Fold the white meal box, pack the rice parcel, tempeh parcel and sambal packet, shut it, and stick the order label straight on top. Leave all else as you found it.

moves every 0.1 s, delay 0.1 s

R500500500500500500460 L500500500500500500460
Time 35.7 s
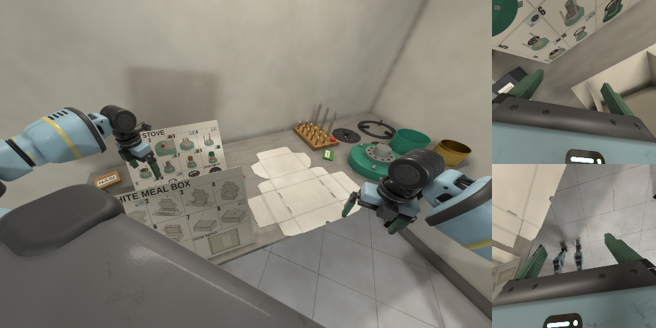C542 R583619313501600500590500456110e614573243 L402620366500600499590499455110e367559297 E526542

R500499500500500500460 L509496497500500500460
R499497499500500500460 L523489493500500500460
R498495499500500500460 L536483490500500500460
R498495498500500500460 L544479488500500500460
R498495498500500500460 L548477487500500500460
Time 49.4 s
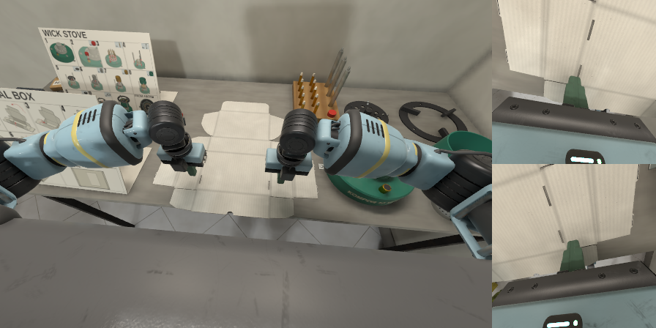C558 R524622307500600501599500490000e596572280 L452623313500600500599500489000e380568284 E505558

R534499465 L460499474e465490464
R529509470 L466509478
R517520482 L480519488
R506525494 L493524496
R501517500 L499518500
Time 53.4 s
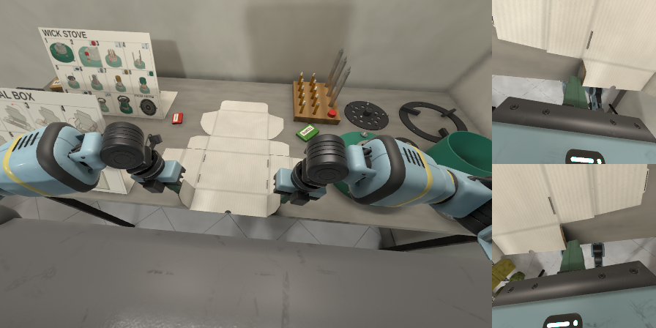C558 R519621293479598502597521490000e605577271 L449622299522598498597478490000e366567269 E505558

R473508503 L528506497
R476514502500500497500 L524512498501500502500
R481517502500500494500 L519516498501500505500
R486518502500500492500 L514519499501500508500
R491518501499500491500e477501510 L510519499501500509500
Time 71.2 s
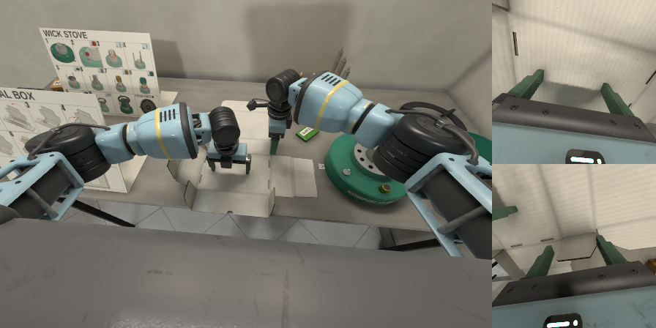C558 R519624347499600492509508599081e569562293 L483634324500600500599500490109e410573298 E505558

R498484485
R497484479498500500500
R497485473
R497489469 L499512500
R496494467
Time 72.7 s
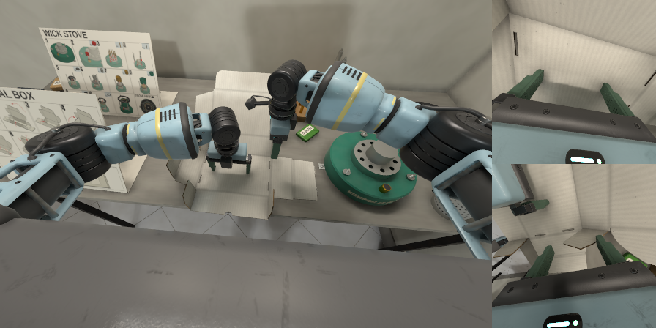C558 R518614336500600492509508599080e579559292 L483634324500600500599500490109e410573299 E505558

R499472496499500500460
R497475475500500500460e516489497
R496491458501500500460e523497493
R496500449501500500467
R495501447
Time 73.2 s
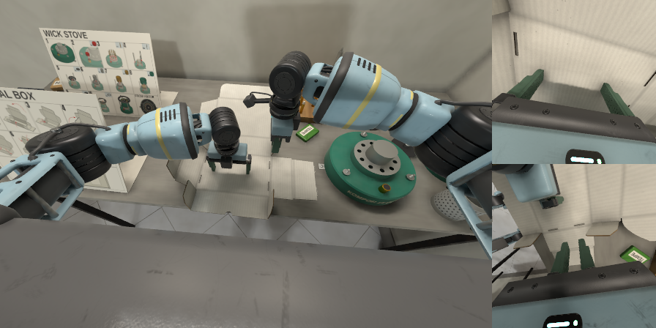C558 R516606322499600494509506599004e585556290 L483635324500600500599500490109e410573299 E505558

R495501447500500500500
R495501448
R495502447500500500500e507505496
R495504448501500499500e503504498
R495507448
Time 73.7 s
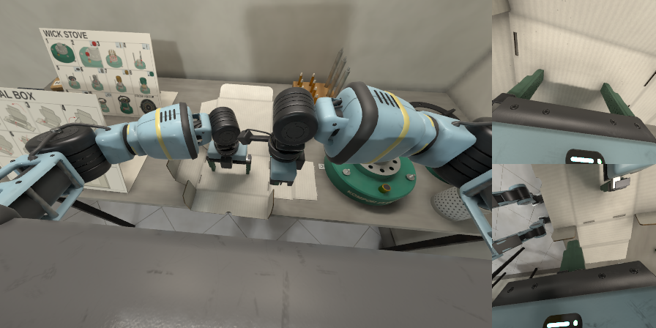C558 R514606294500600497509503600000e590559288 L483634324500600500599500490109e410573299 E505558

R496513452501500500500
R498529466501499500500
R499543483501499500500
R500546495
R501540501500500500500
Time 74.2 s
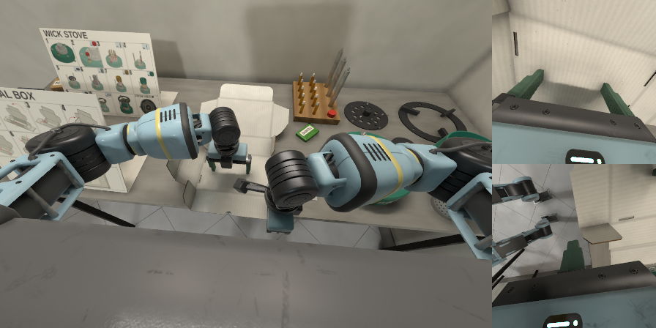C558 R512622279500600500509500600000e590570284 L483634324500600500599500490109e410573299 E505558

R501524507
R501508511
R501497511
R501492509
R501488510
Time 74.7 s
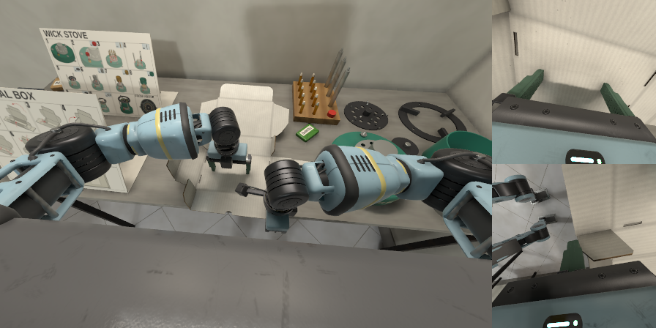C558 R513627282500600499509501600000e590572284 L483635324500600500599500490109e410573299 E505558

R501485513e500487505
R501482518
R501481522
R502482528
R502485532
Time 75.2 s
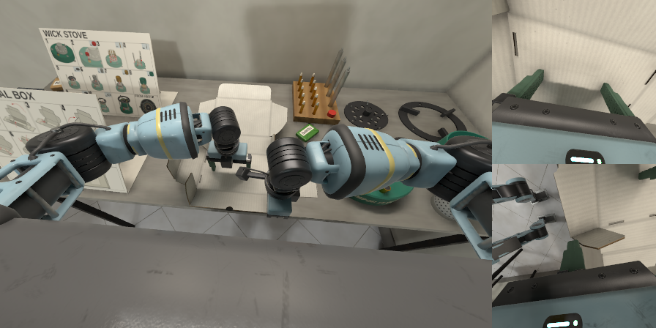C558 R513619288500600499508501600000e590567285 L483634325500600500600500490109e410573299 E505558

R503491536502501500500
R503497536
R503502535
R503507531
R502509523
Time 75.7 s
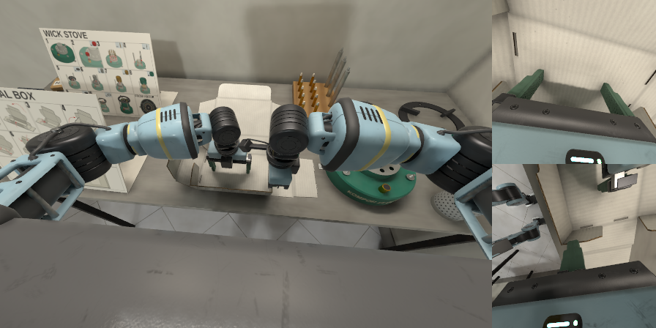C558 R515616306500600499509500600000e590563287 L483634325500600501600500490109e410573299 E505558

R501510515 L498509499
R501508509 L499493498
L500473496
L501455497
L501452493e496477507
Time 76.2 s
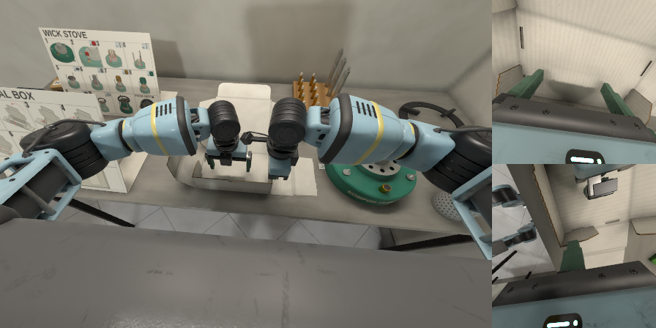C558 R515617310500600499509501600000e589563287 L483624323500600501600500490110e409569300 E505558

L501461479499499500500e494482504
L499474466e492491500
L498488461
L498499465
L499508476
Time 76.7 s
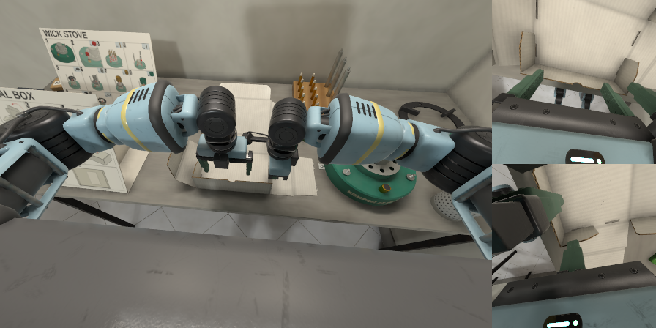C558 R515617310500600500509500600000e589563287 L482612307500600500600500491110e405565300 E505558

L500514489
L500517497
R501504502 L500516500
R501489505e500490503 L500510502
R501474511500500500540
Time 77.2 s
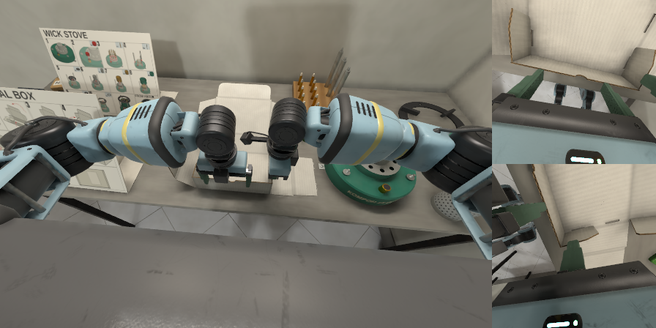C558 R515617310500600500509500600000e589563287 L482617304500600501600500491110e405568299 E505558

R502473528498500500540
R503486544497500500540
R505494553496500501540
R505497554497500501540
R504498549497500500531
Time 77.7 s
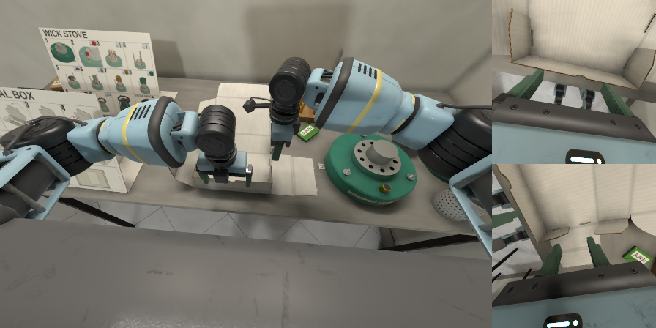C558 R517607331499600494509506599063e581556292 L482616303500600500600500491110e405568299 E505558

R504498540498500500500e476491508
R503499524
hold
hold
hold
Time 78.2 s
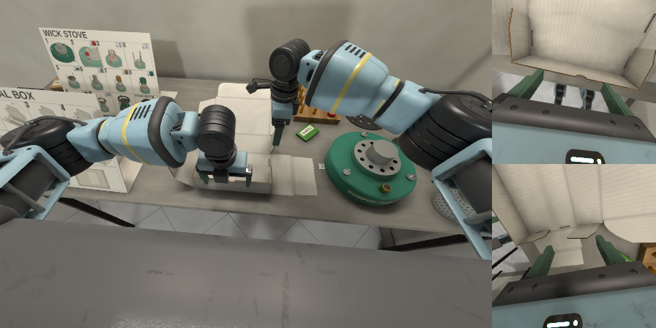C558 R518607342499600491509509599080e575553294 L482616304500600500600500491110e405568299 E505558

R501517515
R502532525
R501536516
R500528501
R499511488
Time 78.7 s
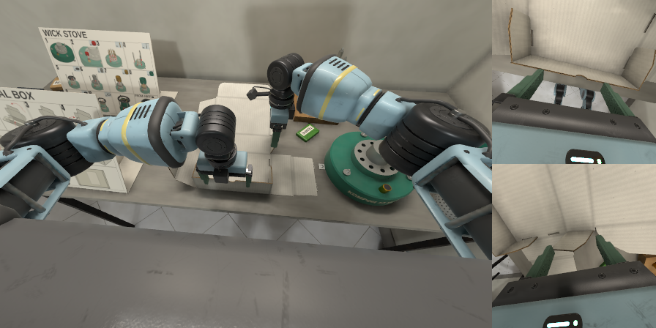C558 R518617347499600490509510599081e569558294 L482617304500600501600500491110e405568299 E505558

R499503482
R498496479e521498496
R498490477
R498493474
R498496475
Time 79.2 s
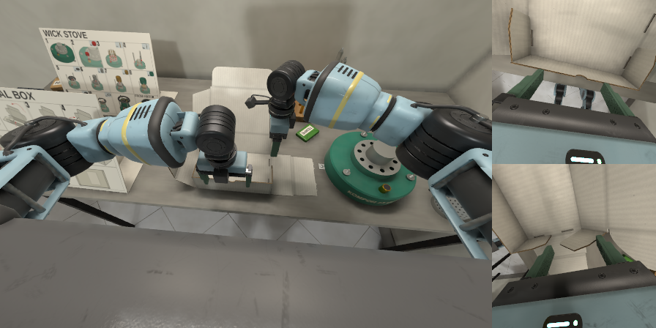C558 R518615337499600492509508599080e577558293 L482617304500600500600500491110e405568299 E505558

R498500475498500500500
R497503475
R497507475
R498509477
R499508486
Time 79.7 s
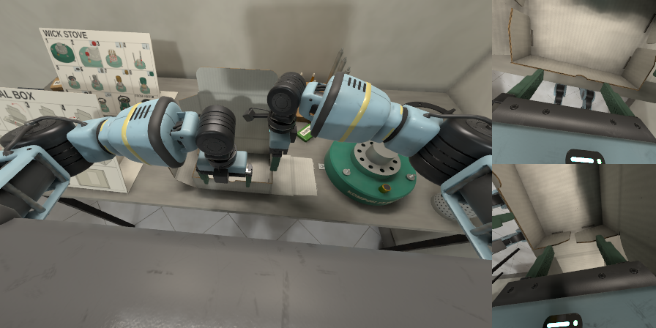C558 R516616323499600493509507599080e584561290 L482617304500600500600500491110e405568299 E505558

hold
hold
hold
R500505503500500500500
R501507506502500500500
R501508506504500500500
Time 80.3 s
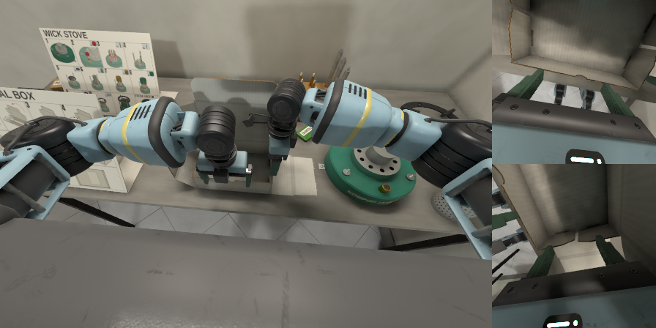C558 R516617322499600494510506599079e585561289 L482617304500600500600500491110e405568299 E505558

R501509503505500500487
R501510502
R501509502499500499475e499501500
R501508503499500499500e498499501
R501508505
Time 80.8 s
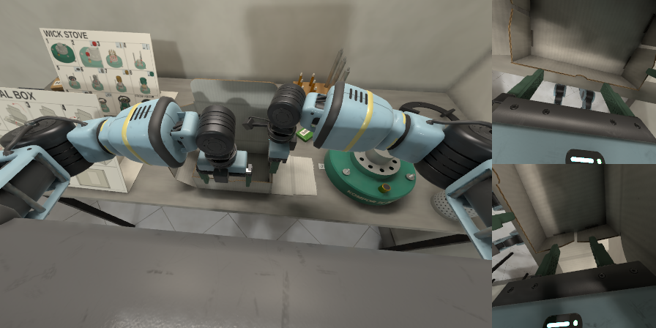C558 R516618322500600500509500600056e586561289 L482617304500600501600500491109e405568299 E505558

L499509501
hold
hold
R501508503 L495493506499501500460
R501508502 L490478512499501500460
L483466523500500500460
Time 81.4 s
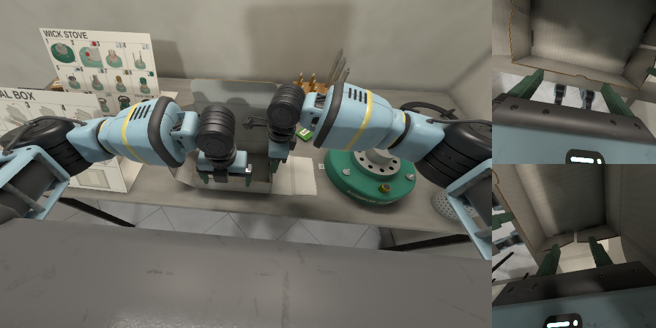C558 R516618322500600500509500600055e586561289 L481616304500600500600500491110e404567299 E505558

R501508502500500500494 L477465530500500500460e483474500
L469468534499500500460
R501508501 L463475532
L455485526500500500500
L450493520
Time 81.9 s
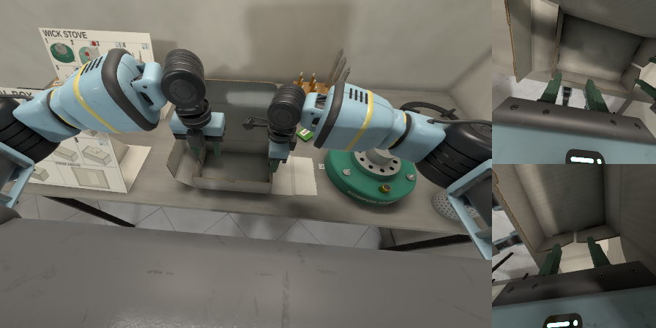C558 R516618322499600500509500600050e586561289 L465598320500600500600500491042e390555295 E505558

L447498516
L446501515
L446505514500500499500e468495474
L450511512500500498500e471497474
L465523508500500495500e478504477
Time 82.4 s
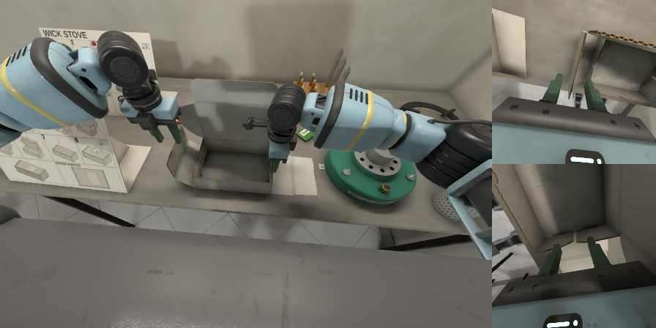C558 R516618322499600500509500600050e586561289 L439598328501600500600499490042e375554285 E505558

L484533504499500491520
L502529502499500487500
L513520500499500485536
L520514499499500484500
L524513498498500484538
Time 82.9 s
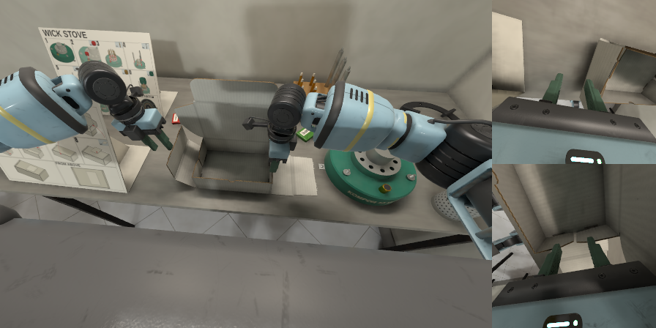C558 R516617322499600500509500600050e586561289 L434611330523597498597477491042e367559275 E505558

L528513498498500484500
L531512498499500485520
L530510498499500487500
L528508498499500489482
L526506498499500493500
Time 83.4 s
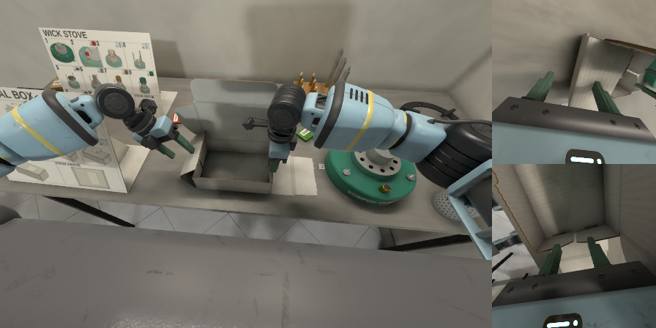C558 R516617322499600500509500600050e586561289 L447616328546589496588454492072e369565274 E505558

L523506499500500497488e508504507
L521505499500500502500
L517505499501500507500
L512505500504500508500
L506506502506500508496
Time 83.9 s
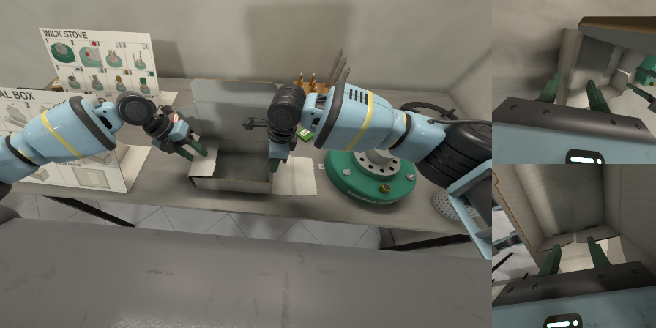C558 R516618322499600500509500600050e586561289 L460618327547588497588453491050e375568280 E505558

L503506503507500507500
L502506503507499507497
L501508502508499507500
L500509502508499506495
L499511501508499506500
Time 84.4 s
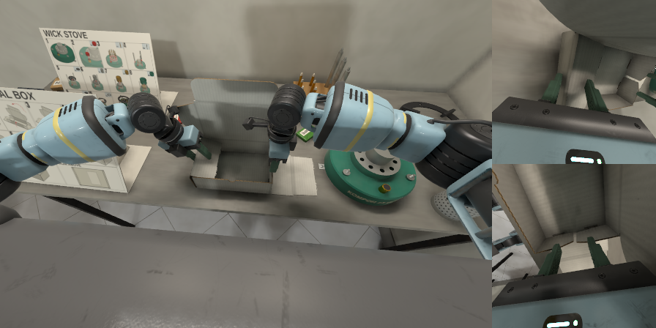C558 R516618322499600500509500600050e586561289 L461620328537593508593464487044e376567281 E505558

L499511501507499506497
L499510501508499507500
L499510500508499507496
L498509500508498506500
L498510500508498506497
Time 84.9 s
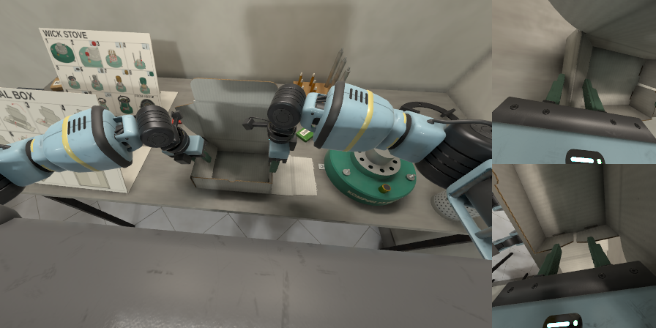C558 R516618322499600500509500600050e586561289 L460625328525594524597479485034e377569281 E505558

L498509501509498507500
L498509501509497508497
L498507501509496508500
L498507501509496509496
L497507502510495509500
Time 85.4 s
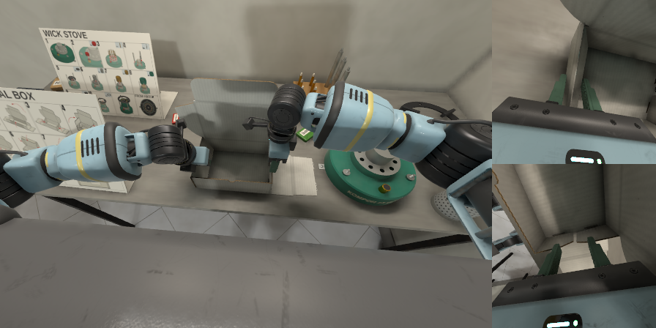C558 R516618322499600500509500600050e586561289 L460628328511590541599494488028e381573282 E505558

L497508502510495509490e511507506
L496507501506497505490
L497506501502500501490
L497505501500501499490
L496504501500501498490
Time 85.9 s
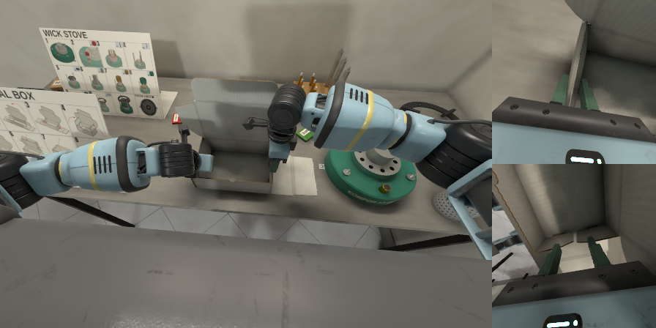C558 R516617322499600500509500600050e586561289 L459629329504586552600501491021e381574283 E505558

L495504500500501497490
L495503500499502497491
L495504500499500501491
L495504501499498505491
L496505501499497505492
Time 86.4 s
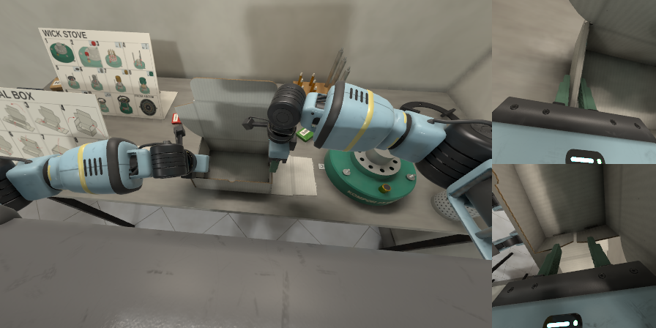C558 R516617322499600500509500600050e586561289 L458629329508585552599497490015e380574281 E505558

L497506501499498504493
L497506501500499503493
L498506501500499502494
hold
L498506501
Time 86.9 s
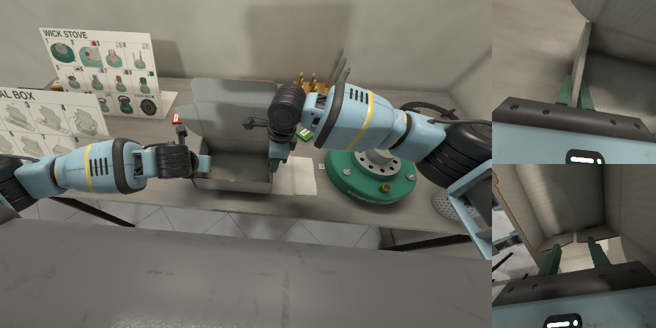C558 R516618322499600500509500600050e586561289 L458630329504585552600500491011e380574282 E505558

hold
hold
hold
hold
hold
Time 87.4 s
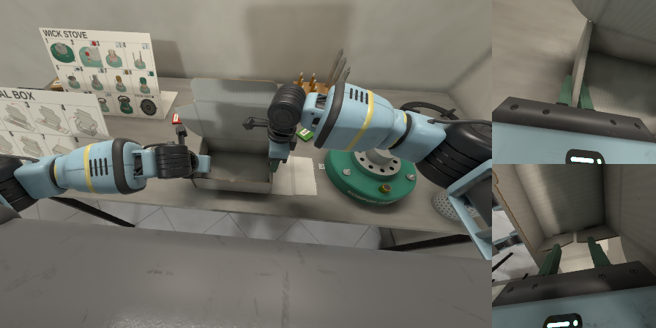C558 R516617322499600500509500600050e586561289 L457630329504585552600500491010e380574282 E505558

hold
hold
hold
hold
L499505500499499502495
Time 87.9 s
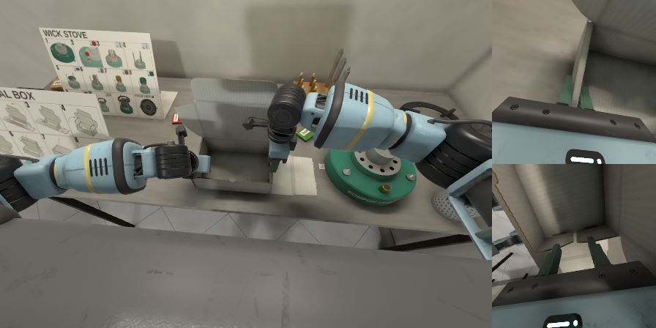C558 R516617322499600500509500600050e586561289 L457630329504585552600500491009e380574282 E505558

hold
hold
L499508500499499502507
L499510500
L499513500499499502507
